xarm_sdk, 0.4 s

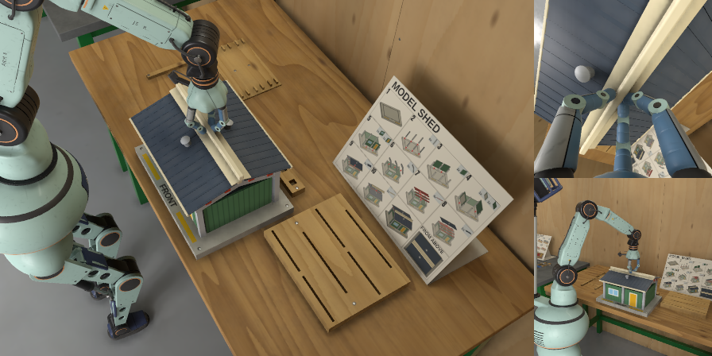R 383 -223 208, 1 1 -100, 100 0 1, 8, tips 0 -21 147, 6 5 146, -6 4 146. Base. Camera 47 -1061 1218, 30 51 -81, 86 -50 0
arm.set_servo_cartesian([382.9, -223.4, 208.0, 179.6, -0.3, 90.0])
arm.set_gripper_position(48)
arm.move_thumb(0.0, -20.5, 146.7)
arm.move_index(6.0, 4.5, 146.1)
arm.move_middle(-6.5, 4.5, 146.1)
base.move(0.0, 0.0, 0.0)

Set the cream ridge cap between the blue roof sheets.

arm.set_servo_cartesian([383.0, -221.5, 205.2, 179.4, -0.1, 90.1])
arm.set_gripper_position(0)
arm.move_thumb(0.0, -16.5, 145.7)
arm.move_index(2.0, 1.5, 144.1)
arm.move_middle(-2.5, 1.5, 144.1)
